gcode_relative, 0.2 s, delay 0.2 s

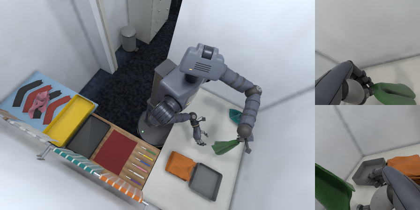R 421 3 978, 85 27 -45, 32 -95 4, 56, tips 15 11 124, 21 82 126, 4 82 125, -13 83 121, -27 85 109. L 540 77 1192, 0 0 -100, -75 -66 0, 0, tips 16 -37 124, 22 -52 126, 4 -49 126, -13 -47 122, -28 -49 110. Base. Camera 149 -477 2085, -18 35 -92, 73 68 12

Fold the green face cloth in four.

T1 G91 G1 X-0.3 Y4.9 Z-1.8 A0.4 B-0.6 C-0.4 S55.9
T2 G91 G1 X0.8 Y-1.0 Z0.1 A-0.1 B-0.1 C0.7 S0.0
